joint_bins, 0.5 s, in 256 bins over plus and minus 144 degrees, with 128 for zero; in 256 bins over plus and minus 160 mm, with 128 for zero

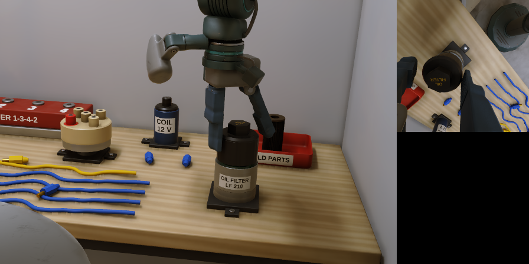R joints 21 45 95 0 41 -51, 579 -217 114, -1 0 -100, -49 87 0, 84. Torso joints 254. Camera -271 -270 429, 94 10 -33, 12 -99 4

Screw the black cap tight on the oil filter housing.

130 128 129 129 127 102 124 128
